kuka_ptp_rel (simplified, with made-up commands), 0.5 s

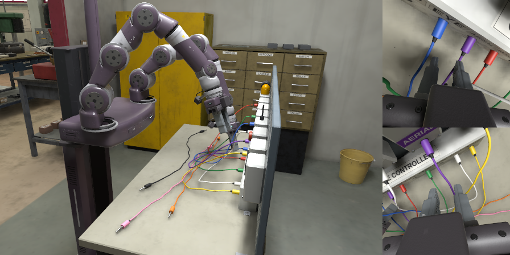R joints -23 27 1 109 -33 29 69, 506 -59 233, 39 -12 -91, -30 -95 -1, 27. L joints 1 44 15 99 65 9 -46, 527 170 60, 31 -13 -94, 28 -93 23, 27. Torso joints 720. Base. Camera 634 -1025 591, -24 91 -35, 96 27 2

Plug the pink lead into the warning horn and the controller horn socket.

R: PTP_REL {A1 -2.96, A2 -11.11, A3 4.80, A4 12.22, A5 -7.66, A6 2.18, A7 24.17}
L: PTP_REL {A1 -3.88, A2 6.34, A3 -17.44, A4 12.60, A5 -84.05, A6 1.49, A7 95.03}
